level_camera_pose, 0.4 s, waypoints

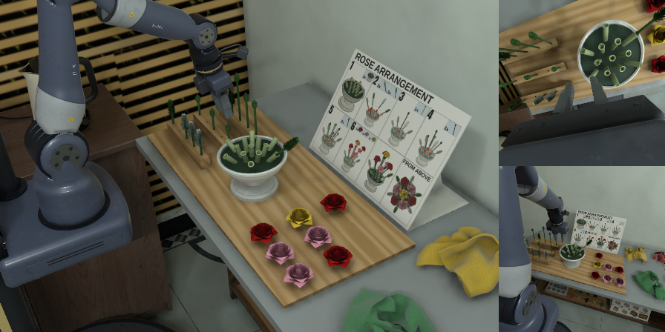R -112 805 1365, 18 98 10, 48 1 -88, 34. Base. Camera 1841, -4 58 81, 100 6 0
R472701591518598510548501412034 B500500500

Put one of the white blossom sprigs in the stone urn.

R453716604519598509548499412034
